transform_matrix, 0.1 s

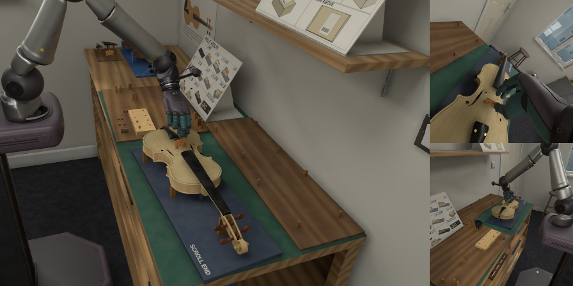R 506 -192 168, -1 -9 -100, 5 -99 9, 14, tips 15 32 124, 24 61 126, 7 62 126, -10 40 66, -21 39 60. Base. Camera 150 -1195 775, 37 77 -52, 92 -39 8
matrix: 0.999 0.047 -0.008 0.506 0.046 -0.995 -0.091 -0.192 -0.013 0.090 -0.996 0.168; gripper: 0.014; thumb: 0.015 0.032 0.124; index: 0.024 0.061 0.126; middle: 0.007 0.062 0.126; ring: -0.010 0.040 0.066; little: -0.021 0.039 0.060
base: 0.000 0.000 0.000

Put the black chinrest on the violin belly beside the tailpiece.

matrix: 0.997 0.077 -0.007 0.507 0.076 -0.993 -0.091 -0.189 -0.014 0.090 -0.996 0.171; gripper: 0.037; thumb: 0.015 0.017 0.124; index: 0.024 0.076 0.126; middle: 0.007 0.077 0.126; little: -0.021 0.039 0.059
